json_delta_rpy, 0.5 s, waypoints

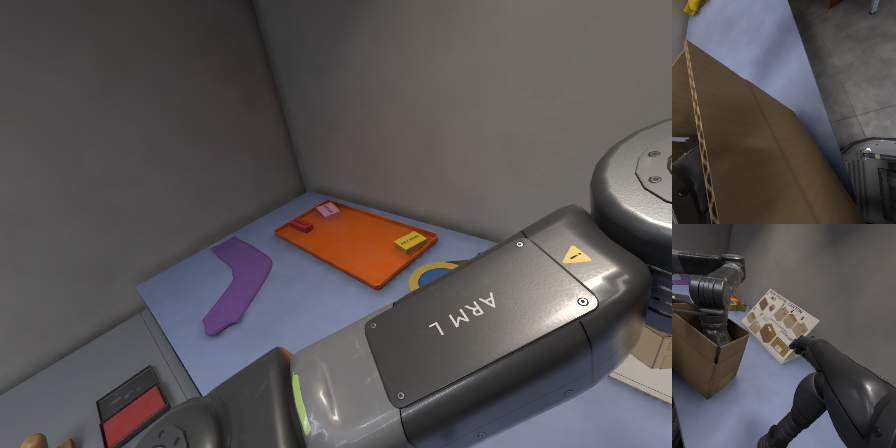R 385 -402 1038, 0 42 -91, 61 72 33, 96, tips 14 -27 114, 21 121 114, 4 121 116, -13 122 112, -28 116 93. L 300 -187 849, -19 28 -94, -55 77 34, 34, tips 15 -22 124, 24 -71 125, 6 -72 125, -10 -43 56, -22 -41 51. Base. Head 64 24. Camera 153 79 1240, 29 82 -49, 88 -43 -21

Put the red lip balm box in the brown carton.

{"right": {"position": {"x": -0.2, "y": 0.0, "z": 0.1}, "rotation": {"roll": -0.1, "pitch": 0.0, "yaw": 0.0}, "thumb": {"thumb_x": 1.2, "thumb_y": -0.3, "thumb_z": -0.4}, "index": {"index_x": 0.0, "index_y": -0.2, "index_z": 0.1}, "middle": {"middle_x": 0.1, "middle_y": 0.0, "middle_z": 0.0}, "ring": {"ring_x": 0.1, "ring_y": -0.7, "ring_z": -0.3}, "little": {"little_x": -0.9, "little_y": 1.6, "little_z": -2.0}}, "left": {"position": {"x": 0.0, "y": 0.1, "z": 0.2}, "grip": 0.47, "thumb": {"thumb_x": 0.0, "thumb_y": 6.0, "thumb_z": 0.0}, "index": {"index_x": -0.3, "index_y": -6.0, "index_z": 0.0}, "middle": {"middle_x": -0.1, "middle_y": -5.3, "middle_z": 0.0}, "ring": {"ring_x": 0.0, "ring_y": 1.5, "ring_z": 5.9}, "little": {"little_x": 0.5, "little_y": 1.5, "little_z": 4.7}}}
